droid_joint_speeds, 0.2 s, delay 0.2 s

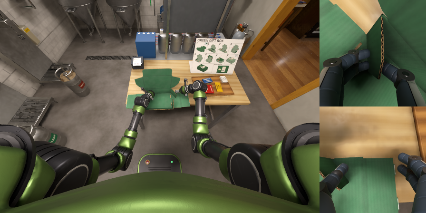R joints 5 14 94 39 -85 74, 660 -201 57, 54 -6 -84, 5 -99 10, 90, tips 0 -54 146, 12 53 147, -12 53 147. L joints -15 4 96 18 -37 127, 643 88 24, 57 11 -81, 58 -76 30, 0, tips 0 3 143, 12 -12 144, -12 -12 143. Torso joints 593. Base. Camera 98 -1 782, 50 0 -87, -1 -100 0

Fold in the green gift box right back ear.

[-0.26, -0.08, 0.08, -0.10, 0.16, 0.17, 0.28, 0.000, 0.000, 0.000, 0.000, 0.000, 0.000, 0.000, 0.000, 0.000, 0.00, 0.00, 0.00, 0.01, 0.00, -0.01, 1.00, 0.000, 0.000, 0.000, 0.000, 0.000, 0.000, 0.000, 0.000, 0.000, 0.000, 0.000, 0.000, 0.00]
